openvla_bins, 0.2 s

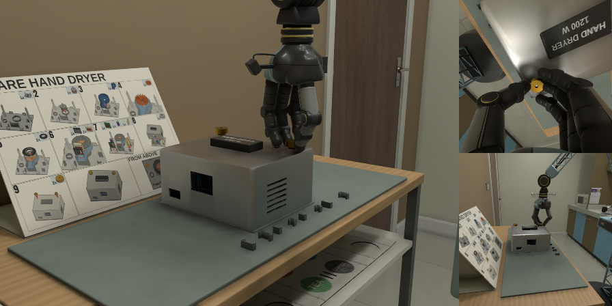R 124 -30 930, 0 97 24, -38 -22 90, 22, tips 0 -21 175, 30 12 175, 0 24 178, -30 12 175. Camera 339, -1 -97 -24

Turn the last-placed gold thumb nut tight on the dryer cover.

127 128 128 129 197 145 11 128 128 128 128 128 128 128 128 128 128 128 128
